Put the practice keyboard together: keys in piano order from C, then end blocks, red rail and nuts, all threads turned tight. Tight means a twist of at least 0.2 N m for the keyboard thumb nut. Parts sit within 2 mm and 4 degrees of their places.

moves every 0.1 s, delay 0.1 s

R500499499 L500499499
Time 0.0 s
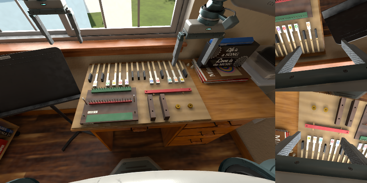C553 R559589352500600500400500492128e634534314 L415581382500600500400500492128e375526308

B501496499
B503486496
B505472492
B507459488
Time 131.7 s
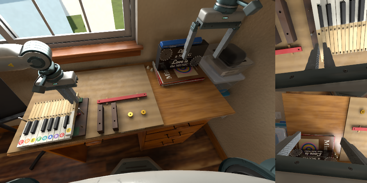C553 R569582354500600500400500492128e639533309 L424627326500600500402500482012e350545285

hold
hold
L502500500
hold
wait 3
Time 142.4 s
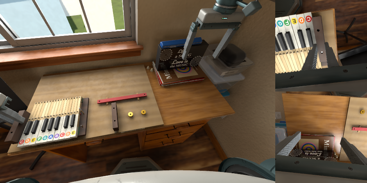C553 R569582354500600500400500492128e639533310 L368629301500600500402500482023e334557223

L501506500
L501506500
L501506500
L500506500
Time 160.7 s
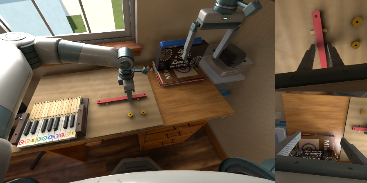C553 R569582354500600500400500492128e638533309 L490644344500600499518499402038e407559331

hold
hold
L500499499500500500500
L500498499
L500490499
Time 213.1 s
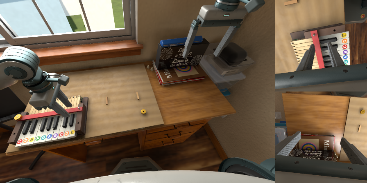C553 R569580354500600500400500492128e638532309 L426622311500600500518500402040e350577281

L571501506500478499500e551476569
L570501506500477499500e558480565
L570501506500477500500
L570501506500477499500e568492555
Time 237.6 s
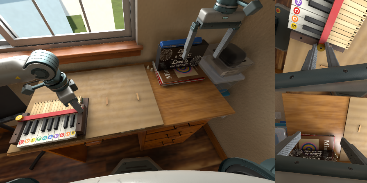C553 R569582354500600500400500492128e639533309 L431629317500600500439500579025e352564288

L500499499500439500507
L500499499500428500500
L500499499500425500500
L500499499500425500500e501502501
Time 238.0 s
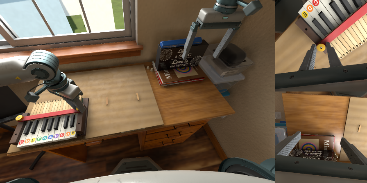C553 R569582354500600500400500492128e639533309 L431629317500600500404500529032e352564288

L501499499501425500500
L500499499501424500500
L500499499501424499500
L500499499500424499500e499502499
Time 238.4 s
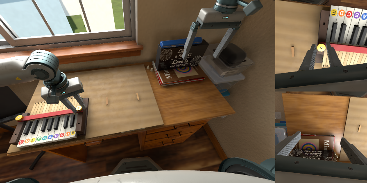C553 R569581354500600500400500492128e639533309 L432628317500600501415500447032e352564288

L500499499500424499500
L500499499500424500500
L500499499500424500500
L500500499500425500500e500502501
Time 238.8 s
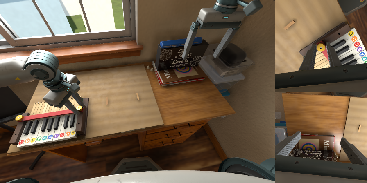C553 R569581354500600500400500492128e639533309 L432628316500600501484501401032e352565288

L500500499500425499500
L500500499501424500500
L500499499501424500500
L500499499500424500500e502503502
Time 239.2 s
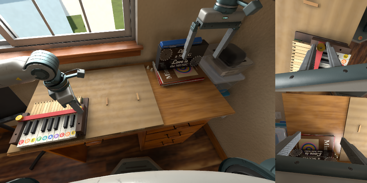C553 R569582354500600500400500492128e639533309 L431629317499600501563501423032e352566288

L500499499500424499500
L500499499500424500500
L500499499500424500500e502501502
L500499499500425500500
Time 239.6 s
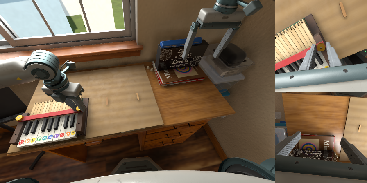C553 R569582354500600500400500492128e639533309 L431629316499600500600501497032e352567288

L500499499500425500500
L500499499501425500500
L500500499500424500500e500502500
L500500499500424500500
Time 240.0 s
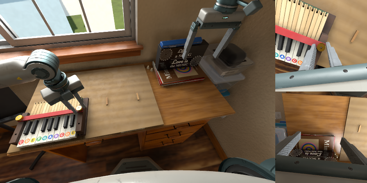C553 R569581354500600500400500492128e639533309 L431628316500600500569500573032e352568288

L500499499500429500500
L500499499500450500500
hold
hold
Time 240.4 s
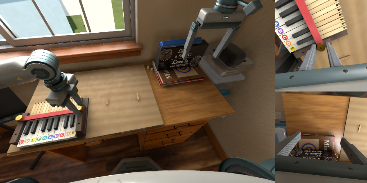C553 R569582354500600500400500492128e639533309 L431629316500600499504501600032e352569288

hold
hold
L500499499500504500484
L500499499500523500500
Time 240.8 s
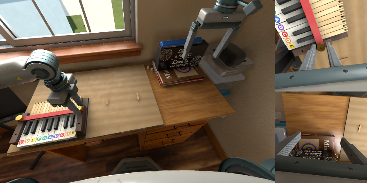C553 R569582354500600500400500492128e639533309 L431629316500600499500501600031e352569288

L500499499500546500500e500497501
L500499499500564500500
L500499499500572500500
L500499499500575500500
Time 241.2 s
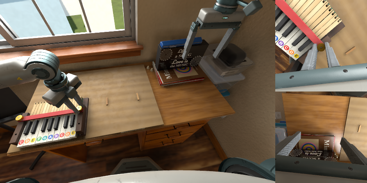C553 R569582354500600500400500492128e639533309 L431629316500600500547501588025e352568288

L500499499500576500500e500496501
L500499499500576500500
L500499499500576500500
L500499499500575500500
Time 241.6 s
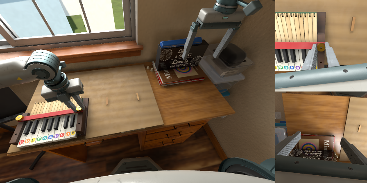C553 R569582354500600500400500492128e639533309 L431629317500600500597501523025e352568288

L500499499500575500500e501498501
L500499499500576500500
L500499499500576500500
L500499499500576500500e501496501
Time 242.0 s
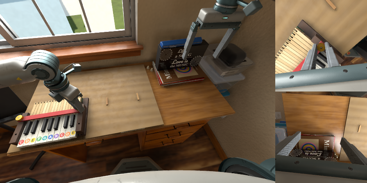C553 R569582354500600500400500492128e639533309 L431629316500600500582500442025e352567288

L500499499501576500500
L500499499501576500500
L500499499501576500500
L500499499500576501500e501497502
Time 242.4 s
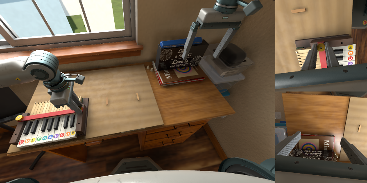C553 R569582354500600500400500492128e639533309 L431629316500600501510501401025e352566287

L501499499500575501500
L501499499500575501500
L501499499500576500500e500496501
L501499499500576500500
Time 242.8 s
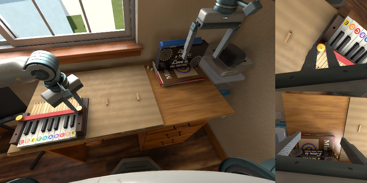C553 R569582354500600500400500492128e639533309 L431629317500600501432500426025e352566288

L501499499500576500500
L500499499500576500500
L500499499500576500500e501497501
L500498499500576500500
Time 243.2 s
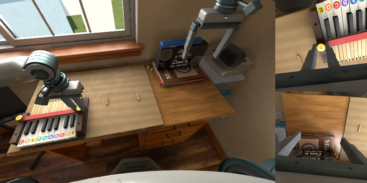C553 R569582354500600500400500492128e639533309 L432629317501600500400501503025e352565287

L500498499500576500500
L500498499500574501500
L500498499500542500500
L501498499500496500510e501498502
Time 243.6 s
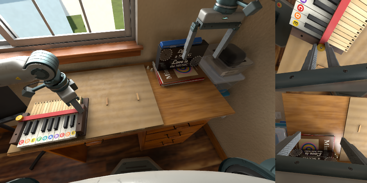C553 R569582354500600500400500492128e639533309 L431629316500600500435501576025e352564287

L501498499500456500507e500498501
L500499499500434500500
L500500499500427500500
L500500499500425500500
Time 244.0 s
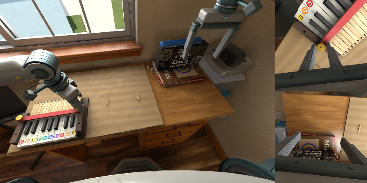C553 R569582354500600500400500492128e639533309 L432629317501600500409501542032e352564288

L500499499500424500500e501502501
L500499499500424500500
L500499499500424500500
L500500499501424500500
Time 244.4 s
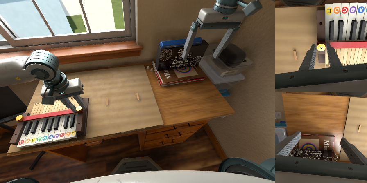C553 R569582354500600500400500492128e639533309 L432629317500600500408500460032e352565288

L500500499501424500500e500501501
L500499499501424500500
L500499499500425499500
L500499499500425499500
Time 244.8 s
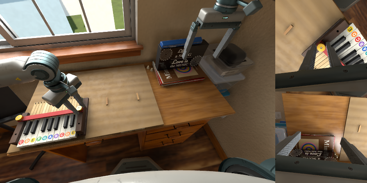C553 R569581354500600500400500492128e639533309 L432628316500600501470501405032e352565288

L500499499500424499500
L500499500500424500500e501501502
L500499499500424500500
L500500499500424500500
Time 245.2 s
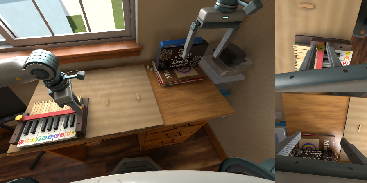C553 R569581354500600500400500492128e639533309 L432628317500600500551501414032e352566288

L500500499501424500500
L500499499501425500500e501503501
L500499499501425500500
L500499499500425500500
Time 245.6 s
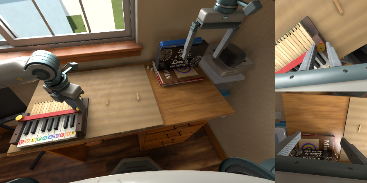C553 R569582354500600500400500492128e639533309 L431629317499600500598501482032e352567288

L500499499500424499500e501503500
L500499499500424499500
L500499499500424500500
L500499499500424500500e501501501
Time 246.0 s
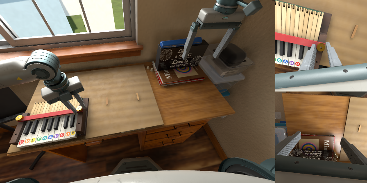C553 R569582354500600500400500492128e639533309 L431628317500600500579500562032e352568288

L500500499500424500500
L500499499500446500484
L500499499500490500500
L500499499500533500500
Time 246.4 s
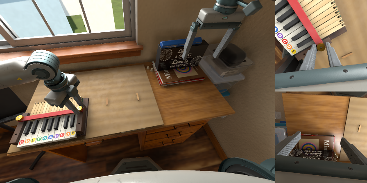C553 R569582354500600500400500492128e639533309 L431629316500600500516500599025e352569288

L500499499500561500500e500498501
L500499499500572500500
L500499499500575500500
L500499499500576500500e500496501
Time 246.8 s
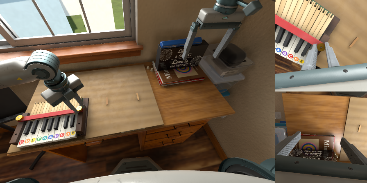C553 R569582354500600500400500492128e639533309 L431629316500600500571500571025e352568288

L500499499500576500500
L500499499500576501500
L500499499500576501500
L500499499500576501500e499496501
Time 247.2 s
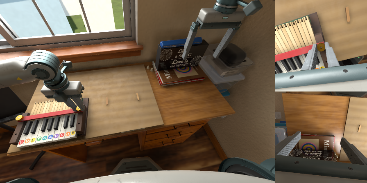C553 R569582354500600500400500492128e639533309 L431629316499600500600501493025e352567288

L500499499500576500500
L500499500500575500500
L500499499500575500500
L501499499500575500500e499497500
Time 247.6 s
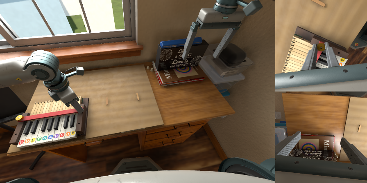C553 R569582354500600500400500492128e639533309 L431629316500600500561501421025e352566288

L501499499500569500500
L501499499500559500500
L501499499500550500500
L501499499500545500500
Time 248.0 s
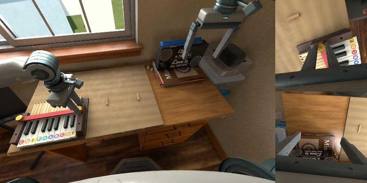C553 R569582354500600500400500492128e639533309 L432629317500600501491501400025e352566287

L501499499500543500500
L501499499500543500500e500497501
L501498499500543500500
L501498499500543500500
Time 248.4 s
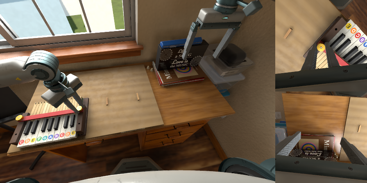C553 R569582354500600500400500492128e639533309 L432629317500600500445500416025e352566287

L500498499500543500500
L500499499501542500500
L500499500501536500500
L500499500501527500490
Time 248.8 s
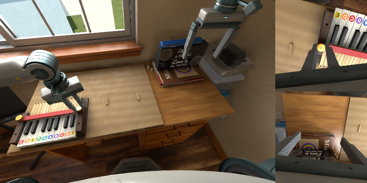C553 R569581354500600500400500492128e639533309 L432629316500600500413500451024e352565287

L500499499500495500500
hold
hold
hold
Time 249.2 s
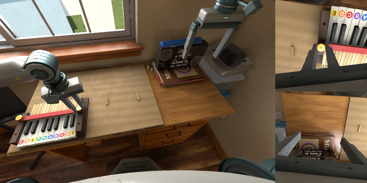C553 R569581354500600500400500492128e639533309 L432629316500600500411500454023e352565287

hold
L500498499500509500500
L500498499500519500500
L500497499500520500500
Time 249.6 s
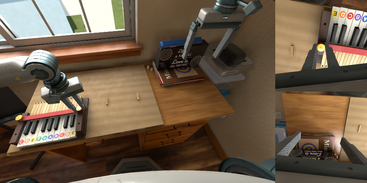C553 R569582354500600500400500492128e639533309 L431629316500600500411500455023e352565287

hold
hold
hold
hold
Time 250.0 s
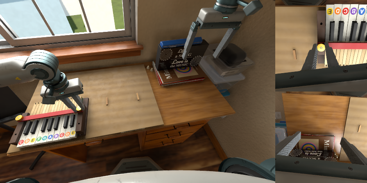C553 R569581354500600500400500492128e639533309 L431629316500600500405500468023e352565287

L500499499500500500500
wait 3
L500499499500500500511
hold
hold
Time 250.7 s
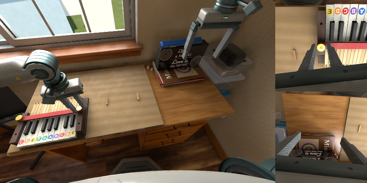C553 R569582354500600500400500492128e639533309 L431629316500600500405500468034e352565287

hold
L500499499
L500491499500501500500
L500479499
L500462499
L501447499500501500540
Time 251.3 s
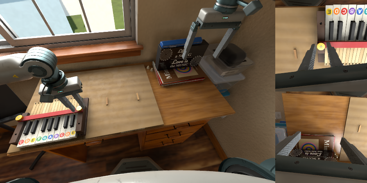C553 R569582354500600500400500492128e639533309 L431625316500600500405500468034e352564288

L501437498500501500540
L501433498500500500540e504462506
L500441498500500500510
L500453499
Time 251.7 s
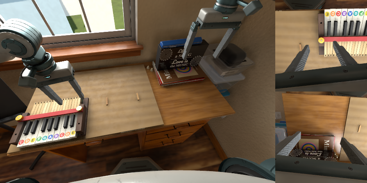C553 R569582354500600500400500492128e639533309 L432605316501600500405501469080e352555289

L500470498
hold
hold
L500498499
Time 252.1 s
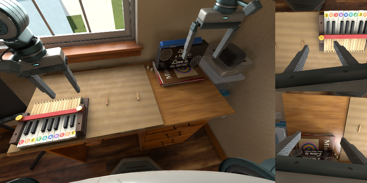C553 R569582354500600500400500492128e639533309 L432596316501600500405501469080e353548290

hold
hold
hold
hold
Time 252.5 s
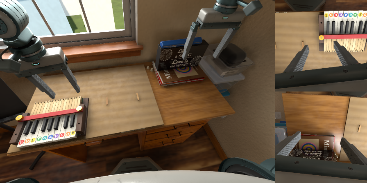C553 R569582354500600500400500492128e639533309 L432596316501600500405500469080e353548290

hold
hold
hold
hold
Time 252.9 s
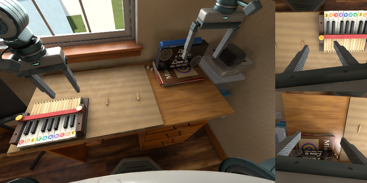C553 R569582354500600500400500492128e639533309 L432596316501600500405500469080e353548290

done
